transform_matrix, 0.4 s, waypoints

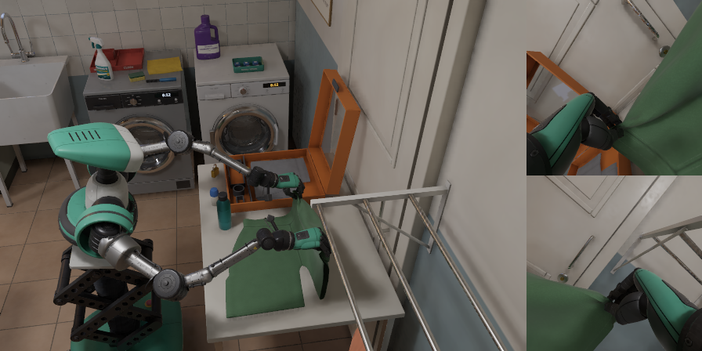R 782 -383 255, 61 -3 -79, 79 -3 61, 0, tips 19 37 124, 22 51 126, 4 46 124, -12 47 121, -28 49 109. L 795 14 152, 42 16 -89, -91 6 -41, 1, tips 17 -35 124, 22 -51 126, 4 -50 126, -13 -47 121, -27 -49 109. Base. Camera 393 -1422 1418, 14 78 -62, 98 -19 -1
right matrix: 0.036 0.793 0.608 0.782 0.999 -0.025 -0.027 -0.383 -0.006 0.608 -0.794 0.255; gripper: 0.000; thumb: 0.019 0.037 0.124; index: 0.022 0.051 0.126; middle: 0.004 0.046 0.124; ring: -0.012 0.047 0.121; little: -0.028 0.049 0.109
left matrix: 0.007 -0.908 0.420 0.795 -0.986 0.064 0.155 0.014 -0.168 -0.415 -0.894 0.152; gripper: 0.001; thumb: 0.017 -0.035 0.124; index: 0.022 -0.051 0.126; middle: 0.004 -0.050 0.126; ring: -0.013 -0.047 0.121; little: -0.027 -0.049 0.109
base: 0.000 0.000 0.000

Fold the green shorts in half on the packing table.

right matrix: 0.038 0.794 0.607 0.771 0.999 -0.025 -0.030 -0.382 -0.008 0.607 -0.794 0.242; gripper: 0.001; thumb: 0.022 0.081 0.097; index: 0.017 0.023 0.110; middle: 0.006 0.034 0.117; ring: -0.012 0.047 0.122; little: -0.027 0.049 0.109
left matrix: 0.007 -0.907 0.420 0.787 -0.986 0.065 0.156 0.015 -0.169 -0.415 -0.894 0.144; gripper: 0.000; thumb: 0.022 -0.080 0.097; index: 0.018 -0.023 0.110; middle: 0.006 -0.036 0.117; ring: -0.012 -0.047 0.121
